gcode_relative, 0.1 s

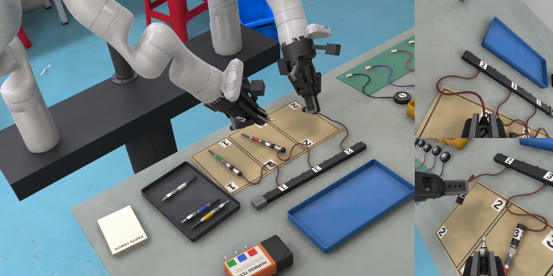R 546 55 83, 17 62 -77, 59 -69 -42, 8. L 593 178 77, 65 -30 -70, 21 -82 54, 11. Camera 1265 -492 794, -67 38 -64, 58 80 -14

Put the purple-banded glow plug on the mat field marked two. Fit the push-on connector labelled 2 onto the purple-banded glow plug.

T1 G91 G1 X-2.3 Y13.1 Z0.2 A0.7 B1.5 C-3.1 S0.4
T2 G91 G1 X1.9 Y-0.9 Z1.0 A-2.0 B0.2 C2.7 S0.2
